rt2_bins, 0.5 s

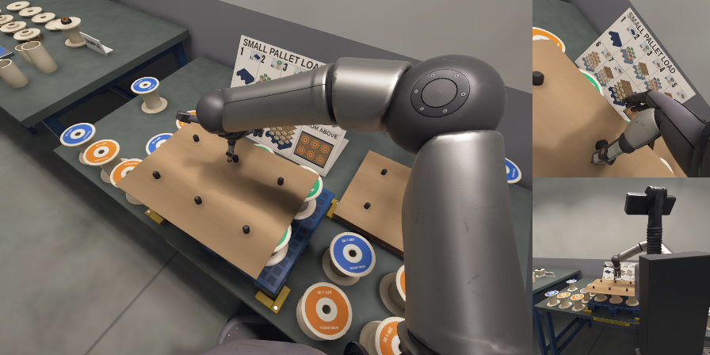R 522 92 194, 1 10 -100, 91 -41 -3, 81, tips 13 -13 102, 17 91 103, 4 91 104, -10 92 101. Base. Camera 123 5 634, 57 4 -82, 7 -100 0

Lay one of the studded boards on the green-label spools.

0 135 122 123 129 131 128 0 128 128 128 128 128 128 128 128 128 128 128 128 128 128 128
